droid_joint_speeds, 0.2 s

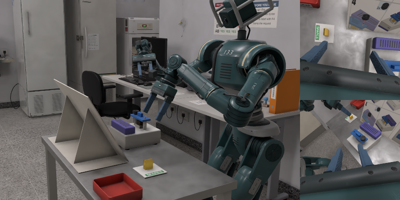R joints 45 39 -16 112 -82 90 -20, 440 -131 273, 12 81 -57, 97 -22 -10, 39. L joints 59 42 -48 117 -131 105 62, 497 204 175, 47 6 -88, 15 -99 1, 110. Torso joints 425. Base. Camera 820 1393 503, -25 -94 -22, -97 25 1

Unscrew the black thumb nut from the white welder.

[0.61, -0.21, -0.69, -0.14, -0.51, 0.29, 0.52, 0.69, 0.00, 0.00, 0.00, 0.00, 0.00, 0.00, 0.00, 0.00, 0.000, 0.000, 0.000, 0.00]
